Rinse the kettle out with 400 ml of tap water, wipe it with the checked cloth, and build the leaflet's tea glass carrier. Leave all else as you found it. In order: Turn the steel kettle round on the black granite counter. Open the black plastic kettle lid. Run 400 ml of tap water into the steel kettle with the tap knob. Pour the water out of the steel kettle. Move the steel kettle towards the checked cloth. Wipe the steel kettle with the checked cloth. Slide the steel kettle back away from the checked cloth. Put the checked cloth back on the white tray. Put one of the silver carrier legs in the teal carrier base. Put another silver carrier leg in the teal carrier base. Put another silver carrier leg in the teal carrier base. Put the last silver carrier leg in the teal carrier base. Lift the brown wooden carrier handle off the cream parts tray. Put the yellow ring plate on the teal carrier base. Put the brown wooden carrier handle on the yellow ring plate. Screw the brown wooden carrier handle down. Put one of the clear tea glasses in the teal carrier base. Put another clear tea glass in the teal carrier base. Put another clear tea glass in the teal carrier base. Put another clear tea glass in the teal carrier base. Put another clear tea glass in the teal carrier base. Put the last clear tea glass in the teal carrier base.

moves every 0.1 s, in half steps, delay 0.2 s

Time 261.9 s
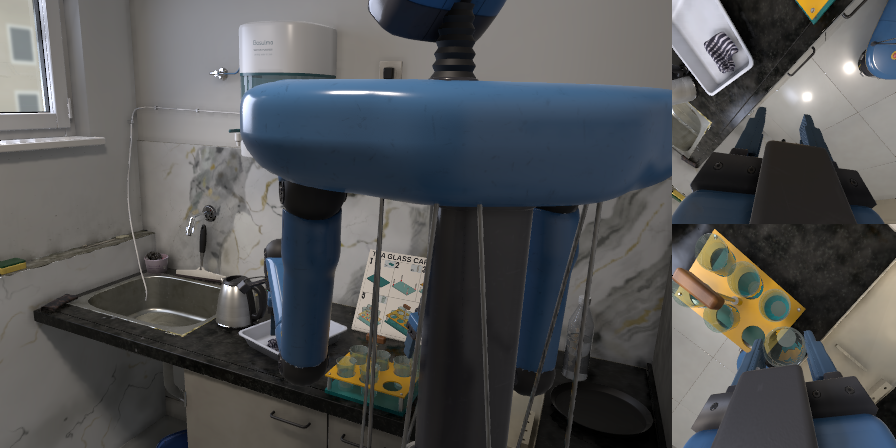C513 R555666574488594532592499539056e596628484 L461649574492595529509529405050e485626487

R447508485
hold
R500500500
hold
hold
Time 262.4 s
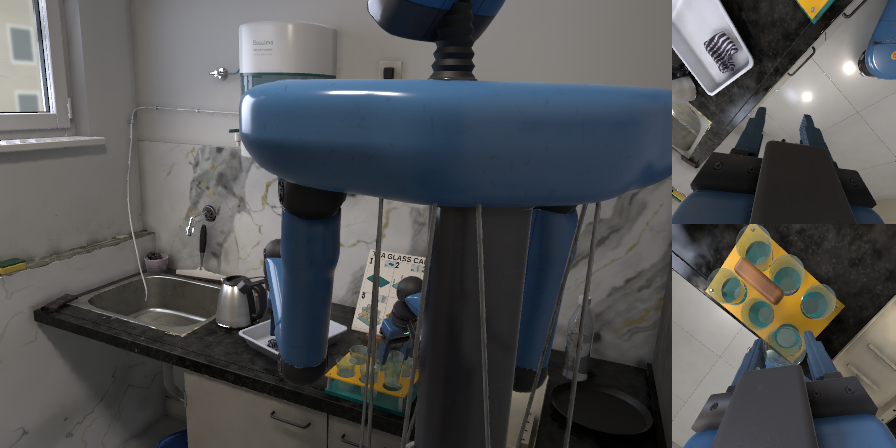C513 R540668569487594531592500539056e594628487 L461649574492595529509529405050e485626487

hold
hold
R500504500
R503514500
R503526500
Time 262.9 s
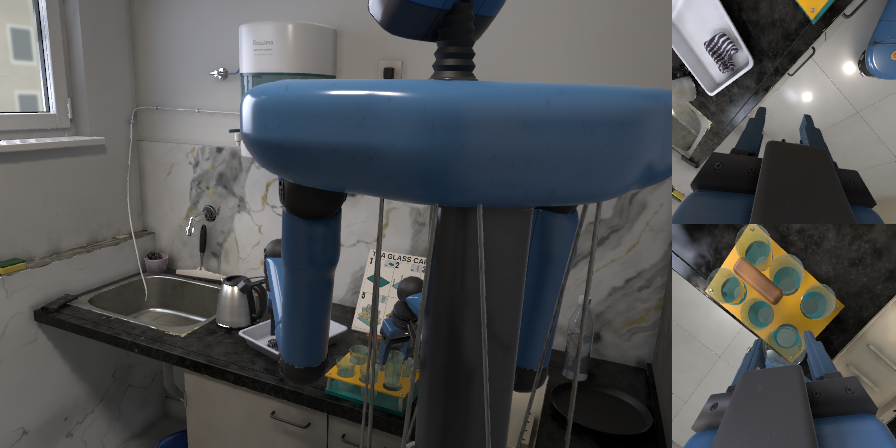C513 R540669569487594531592500539056e594628487 L461649574492595529509529405050e485626487

R502536499
R502540499
R500538500
R500532500
R500524500
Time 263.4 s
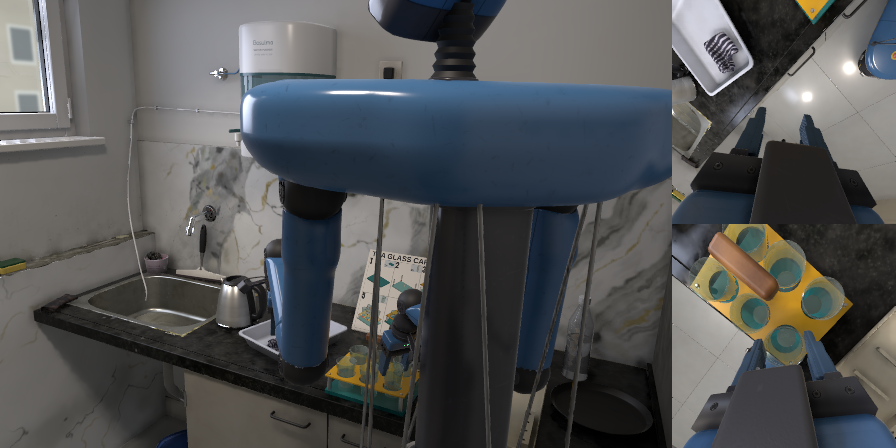C513 R540678569487594531592500539056e595628486 L461649574492595529509529405050e485626487

R500512500
hold
hold
R499500498500500500511
hold
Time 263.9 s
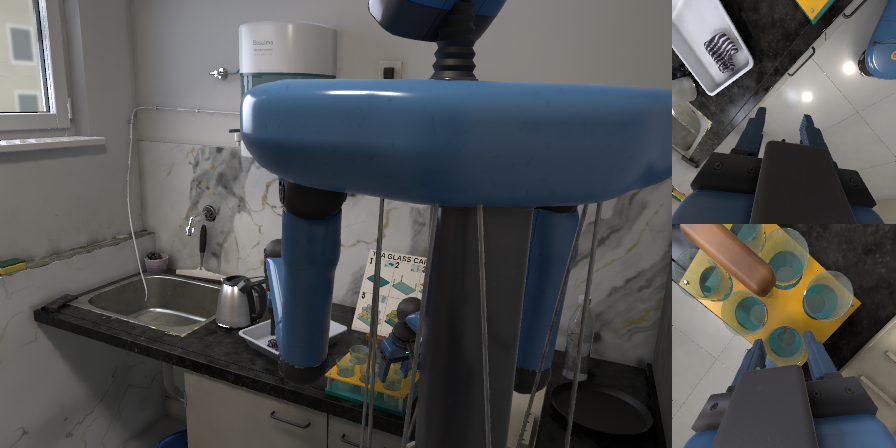C513 R540682569487594532592500539056e595628486 L461649574492595529509529405050e485626487

hold
hold
R500500500
hold
hold
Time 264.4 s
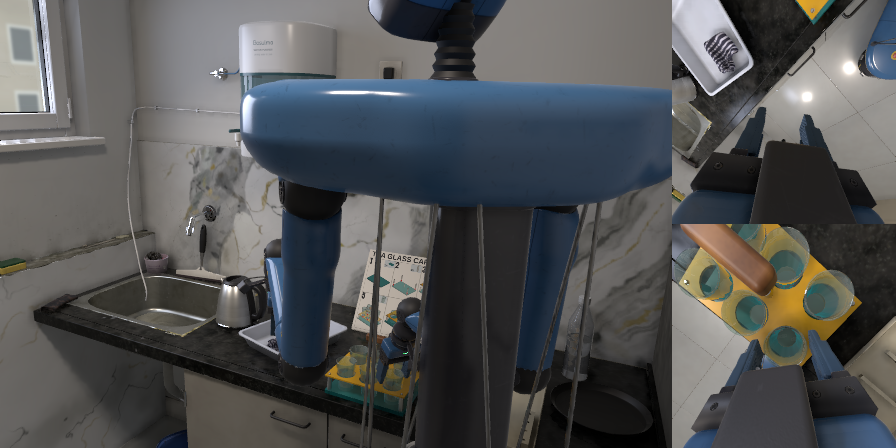C513 R540682569487594532592500539067e595628486 L461649574492595529509529405050e485627487

hold
R503454492
R507412486
R507402484
R505408485
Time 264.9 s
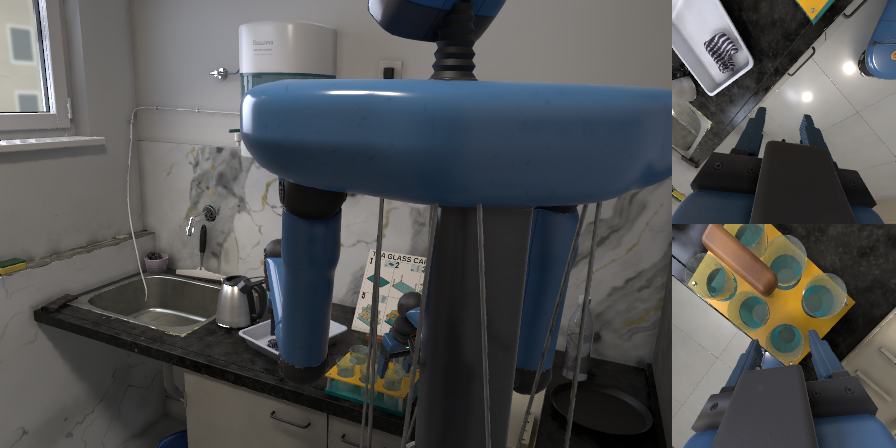C513 R541675568487594532592500539067e595628486 L461649574492595529509529405050e485627487

R505412488
R504418489
R502450493
R503484497
R502498499
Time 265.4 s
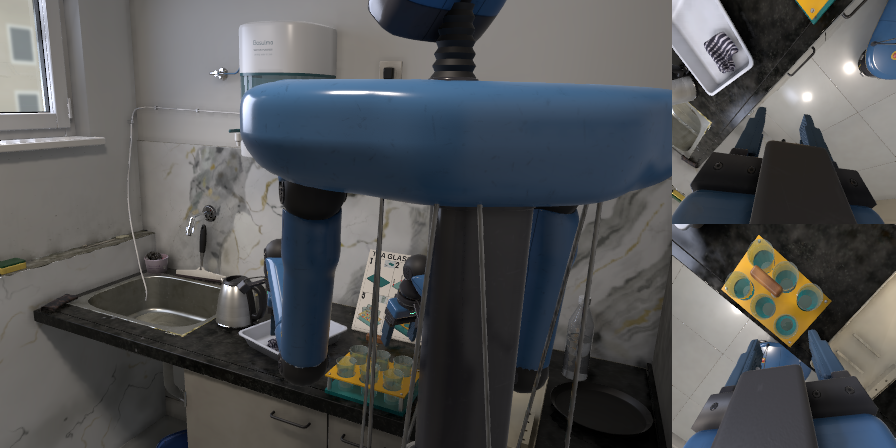C513 R542651565486594532592500539067e594628487 L461649574492595529509529405050e485626487

hold
hold
hold
hold
hold
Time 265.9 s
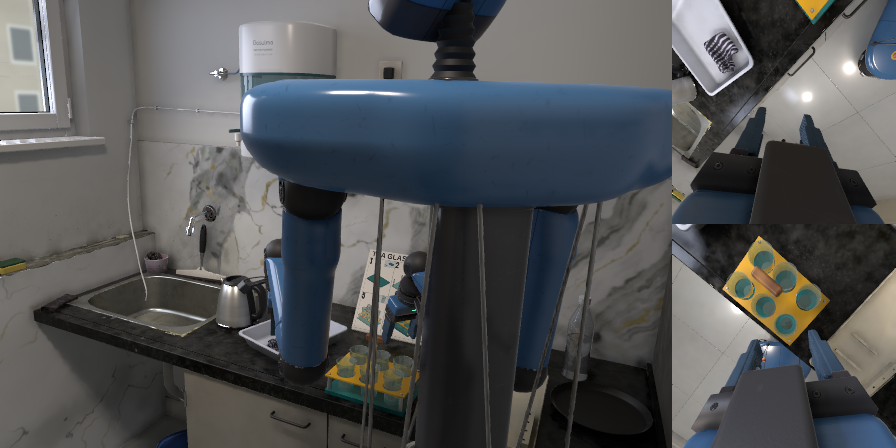C513 R542651565487594532592500539067e594628488 L461649574492595529509529405050e485626487

hold
hold
hold
hold
hold
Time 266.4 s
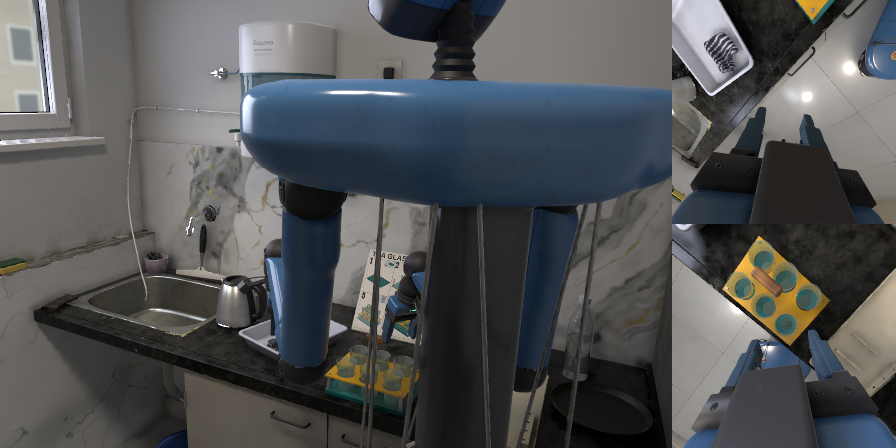C513 R542651565487594532592500539067e594628488 L461649574492595529509529405050e485626487

hold
hold
hold
hold
hold
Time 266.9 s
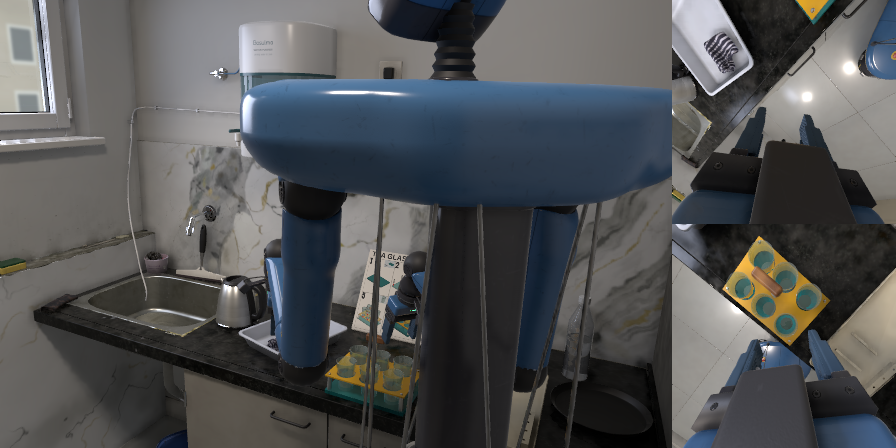C513 R542651565487594532592500539067e594628488 L461649574492595529509529405050e485626487

done
